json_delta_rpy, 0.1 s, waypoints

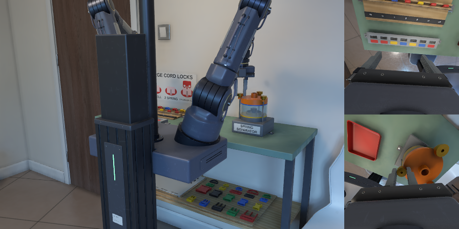R 427 -141 173, 1 0 -100, 56 -83 0, 27. L 332 416 197, 0 0 -100, 0 -100 0, 110. Base. Camera -914 -741 442, 78 57 -24, 58 -81 -2

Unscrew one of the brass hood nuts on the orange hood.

{"right": {"position": {"x": -2.0, "y": -1.0, "z": 0.4}, "rotation": {"roll": 0.0, "pitch": 0.1, "yaw": 39.1}, "grip": 0.18}, "left": {"position": {"x": 0.0, "y": 0.1, "z": -0.1}, "rotation": {"roll": 0.0, "pitch": -0.1, "yaw": 0.0}}, "base": {"forward": 0.8, "left": 0.7, "turn_left": 0.0}}
